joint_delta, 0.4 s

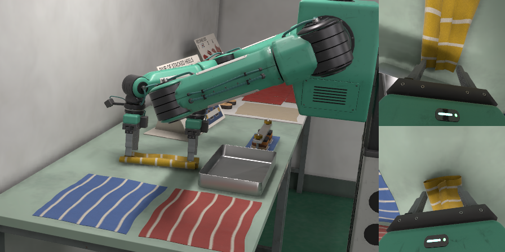R joints 62 21 -77 75 -112 81 45, 653 -75 37, 0 9 -100, 11 -99 -9, 80. L joints 65 1 -95 89 -114 89 -83, 457 -110 37, -1 8 -100, 13 -99 -8, 80. Torso joints 701. Base. Camera 57 1608 614, 23 -94 -26, -97 -25 6

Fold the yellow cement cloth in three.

R514483480492480528519500 L492525509529485464500500 B500500500
